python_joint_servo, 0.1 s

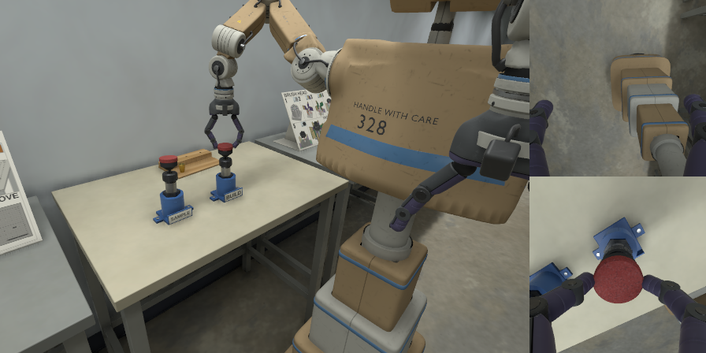R joints 26 133 -50 136 -51 15 -31, 135 -520 189, 0 0 -100, -81 59 0, 45, tips 0 -31 146, 0 31 146. L joints 129 20 -104 100 -84 35 -103, 368 178 309, 0 0 -100, 0 -100 0, 126, tips 0 75 146, 0 -74 147. Torso joints 579. Base. Camera 704 184 506, -66 -61 -43, -69 72 4
right.servo_j([0.459, 2.325, -0.880, 2.370, -0.893, 0.269, -0.535])
right.gripper.move(0.045)
right.move_thumb(0.000, -0.031, 0.146)
right.move_index(0.000, 0.031, 0.146)
left.servo_j([2.250, 0.351, -1.818, 1.741, -1.468, 0.618, -1.799])
left.gripper.move(0.126)
left.move_thumb(0.000, 0.075, 0.146)
left.move_index(0.000, -0.074, 0.147)
torso.move(0.579)
base.move(0.000, 0.000, 0.000)

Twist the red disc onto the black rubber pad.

right.servo_j([0.460, 2.316, -0.874, 2.366, -0.910, 0.273, -0.020])
right.gripper.move(0.030)
right.move_thumb(0.000, -0.016, 0.142)
right.move_index(0.000, 0.008, 0.140)
